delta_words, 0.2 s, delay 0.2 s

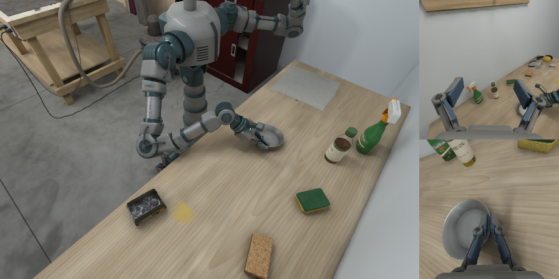R 228 701 549, 75 64 -16, -44 31 -85, 5. L 377 261 825, 27 7 -96, -94 24 -25, 96. Base. Camera 1632, 1 77 63, 100 -1 0

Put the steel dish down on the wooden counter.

R down 1 tipaway 0 open 18 L tipaway 0 B500500500
